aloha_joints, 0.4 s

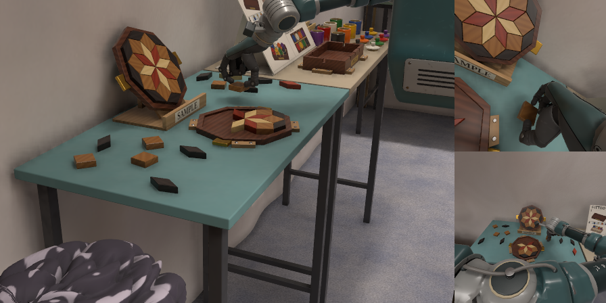R joints 80 74 -94 114 47 -60 68, 528 -306 43, 0 0 -100, 97 -23 0, 20, tips 17 22 107, 17 69 108, 7 44 67, -10 40 59, -22 40 54. Torso joints 647. Base. Camera -24 1041 479, 37 -85 -39, -92 -40 1
[1.389, 1.286, -1.637, 1.994, 0.817, -1.046, 1.178, 0.20, 0.017, 0.022, 0.107, 0.017, 0.069, 0.108, 0.007, 0.044, 0.067, -0.010, 0.040, 0.059, -0.022, 0.040, 0.054, 0.647, 0.000, 0.000, 0.000]

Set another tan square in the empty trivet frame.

[1.412, 1.192, -1.675, 2.195, 0.724, -1.313, 1.530, 0.05, 0.017, 0.027, 0.105, 0.018, 0.062, 0.105, 0.007, 0.045, 0.063, -0.010, 0.041, 0.057, -0.022, 0.041, 0.052, 0.646, 0.000, 0.000, 0.000]
